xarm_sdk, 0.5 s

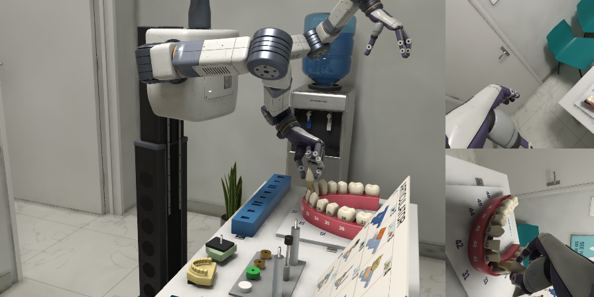R 452 -8 128, 30 -58 -76, 90 44 2, 8, tips 16 30 124, 15 63 125, 7 44 67, -10 42 59, -22 41 54. L 526 362 454, 0 0 -100, -100 0 0, 96, tips 15 12 123, 21 -106 124, 4 -106 125, -13 -107 122, -28 -104 102. Base. Camera 915 -1135 534, -54 80 -27, 82 56 2
right.set_servo_cartesian([452.5, -7.6, 128.2, 178.7, 40.4, 115.4])
right.set_gripper_position(75)
right.move_thumb(15.8, 29.8, 124.4)
right.move_index(15.3, 62.5, 125.0)
right.move_middle(6.5, 43.9, 66.5)
right.move_ring(-9.7, 41.7, 59.4)
right.move_little(-21.8, 40.9, 53.6)
left.set_servo_cartesian([525.5, 362.4, 454.3, 179.9, 0.0, -90.0])
left.set_gripper_position(850)
left.move_thumb(15.1, 12.0, 123.1)
left.move_index(21.1, -105.6, 124.2)
left.move_middle(4.0, -106.2, 125.3)
left.move_ring(-12.6, -106.9, 121.5)
left.move_little(-28.1, -104.4, 102.2)
base.move(0.0, 0.0, 0.0)

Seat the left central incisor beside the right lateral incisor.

right.set_servo_cartesian([452.2, -7.6, 122.1, 178.7, 41.8, 114.5])
right.set_gripper_position(0)
right.move_thumb(15.8, 33.8, 123.4)
right.move_index(15.5, 58.3, 123.9)
right.move_middle(6.4, 44.0, 67.2)
right.move_ring(-9.7, 41.7, 60.4)
right.move_little(-21.0, 40.7, 53.8)
left.set_servo_cartesian([525.3, 361.2, 454.6, 180.0, 0.0, -90.0])
